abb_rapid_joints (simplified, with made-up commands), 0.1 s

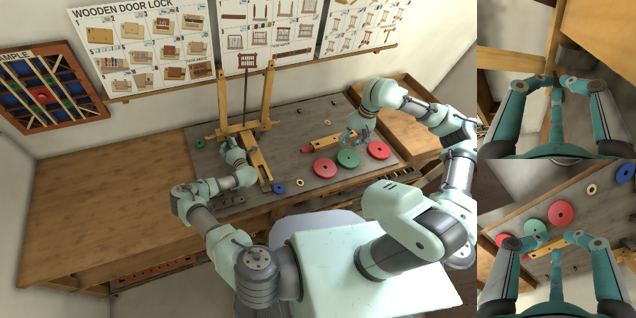R joints 97 45 -81 106 144 -128 63, 475 -231 1068, 1 0 -100, 72 70 0, 28, tips 0 -22 147, 19 11 146, -19 11 146. L joints 61 34 -96 97 133 96 -59, 662 216 893, 95 23 -22, 1 -71 -71, 10, tips 0 14 144, 11 -7 144, -11 -6 144. Torso joints 380. Base. Camera -31 278 1780, 55 -9 -83, -14 -99 2
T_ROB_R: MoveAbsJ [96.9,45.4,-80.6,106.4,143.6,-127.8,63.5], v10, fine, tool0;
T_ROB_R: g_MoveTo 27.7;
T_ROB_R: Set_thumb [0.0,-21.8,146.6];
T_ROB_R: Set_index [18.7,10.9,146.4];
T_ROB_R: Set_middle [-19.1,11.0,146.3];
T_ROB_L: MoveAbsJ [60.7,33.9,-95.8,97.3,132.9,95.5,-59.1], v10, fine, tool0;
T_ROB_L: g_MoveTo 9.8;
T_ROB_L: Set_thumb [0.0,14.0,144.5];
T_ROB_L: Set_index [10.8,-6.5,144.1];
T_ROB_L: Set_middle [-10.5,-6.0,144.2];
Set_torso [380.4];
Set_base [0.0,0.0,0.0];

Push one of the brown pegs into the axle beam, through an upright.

T_ROB_R: g_MoveTo 28.2;
T_ROB_R: Set_thumb [0.0,-21.8,146.3];
T_ROB_R: Set_index [19.0,11.5,146.4];
T_ROB_R: Set_middle [-19.3,11.2,146.4];
T_ROB_L: MoveAbsJ [60.9,33.6,-95.5,96.1,133.7,94.1,-58.5], v50, fine, tool0;
T_ROB_L: g_MoveTo 0.0;
T_ROB_L: Set_thumb [0.0,9.0,142.1];
T_ROB_L: Set_index [5.6,-3.3,141.0];
T_ROB_L: Set_middle [-4.8,-2.3,141.3];
